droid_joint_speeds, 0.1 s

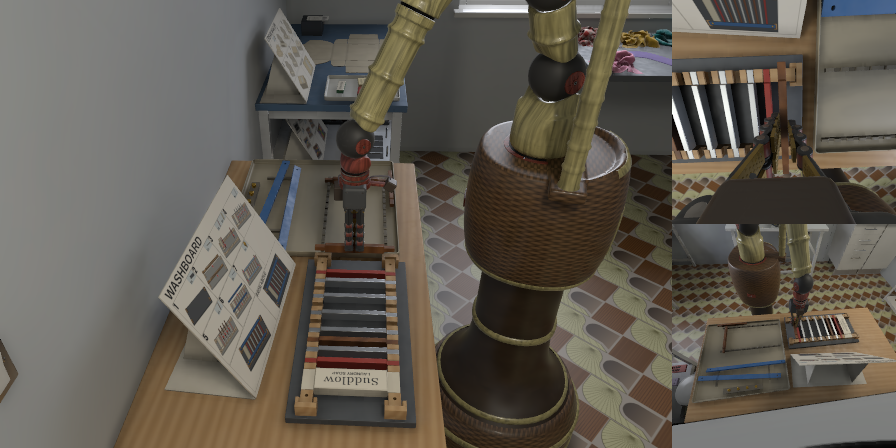R joints -40 19 40 93 -1 28 27, 434 332 116, 0 -1 -100, 24 -97 1, 11. Torso joints 322. Base. Camera 154 1376 950, 24 -77 -59, -96 -29 -1

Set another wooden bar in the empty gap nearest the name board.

[-0.46, 0.27, -0.15, -0.35, 0.00, 0.22, 0.46, 1.00, 0.000, 0.000, 0.000, 0.00]
